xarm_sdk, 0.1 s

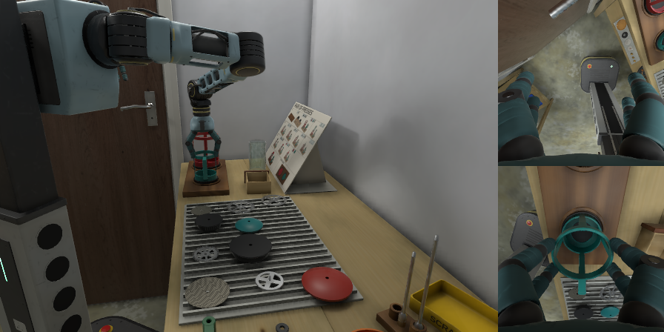R 441 -159 891, -1 -1 -100, 54 -84 0, 63, tips 19 -38 130, 19 42 131, -19 42 131, -19 -38 131. L 404 217 1149, 0 0 -100, 0 -100 0, 112, tips 19 66 131, 19 -66 131, -19 -66 131, -19 66 131. Base. Camera -480 -759 1201, 86 40 -32, 42 -91 -1
right.set_servo_cartesian([440.9, -158.7, 890.9, 179.9, 0.5, 32.5])
right.set_gripper_position(482)
right.move_thumb(19.4, -37.6, 130.4)
right.move_index(18.6, 41.9, 131.2)
right.move_middle(-18.6, 42.1, 131.0)
right.move_ring(-18.6, -38.2, 131.0)
left.set_servo_cartesian([403.6, 217.5, 1148.6, 180.0, 0.2, 0.0])
left.set_gripper_position(850)
left.move_thumb(18.6, 66.1, 131.0)
left.move_index(18.6, -66.1, 131.0)
left.move_middle(-18.6, -66.1, 131.0)
left.move_ring(-18.6, 66.1, 131.0)
base.move(0.0, 0.0, 0.0)

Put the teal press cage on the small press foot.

right.set_servo_cartesian([440.2, -159.0, 890.0, 179.8, 0.6, 32.5])
right.set_gripper_position(474)
right.move_thumb(19.9, -38.7, 130.4)
right.move_index(18.6, 43.6, 131.2)
right.move_middle(-18.6, 42.8, 131.0)
right.move_ring(-18.6, -38.8, 131.0)
left.set_servo_cartesian([403.2, 217.4, 1148.8, 180.0, 0.2, 0.0])
base.move(-0.1, 0.0, 0.0)
